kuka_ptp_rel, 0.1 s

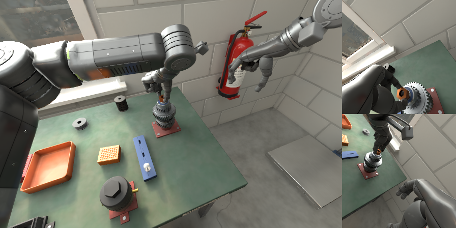R joints 116 39 -81 81 106 -72 -14, 602 -138 234, 0 0 -100, 54 84 0, 63, tips 15 7 124, 24 86 126, 6 86 126, -10 40 66, -21 39 59. L joints 120 23 -95 93 72 -107 111, 580 125 173, 0 0 -100, -68 -74 0, 11, tips 15 -29 124, 16 -65 126, 6 -45 63, -10 -42 56, -21 -41 51. Torso joints 143. Base. Head 10 32. Camera 197 15 479, 69 15 -71, 17 -98 -4

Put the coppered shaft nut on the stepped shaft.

R: PTP_REL {A1 0.06, A2 -0.02, A3 0.02, A4 -0.02, A5 0.01, A6 -0.04, A7 0.01}
R: GRIP(63.5)
L: PTP_REL {A1 0.67, A2 1.04, A3 -0.61, A4 1.36, A5 -0.21, A6 2.21, A7 -2.51}
L: GRIP(0.0)
